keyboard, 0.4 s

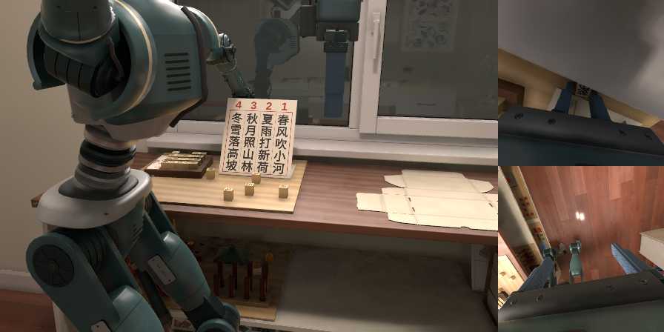R 108 86 591, 0 100 0, -17 0 -99, 110. L -19 441 1657, 0 100 -8, 100 0 4, 30. Base. Camera 478, 0 28 96, 100 0 0

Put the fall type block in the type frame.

L> x30
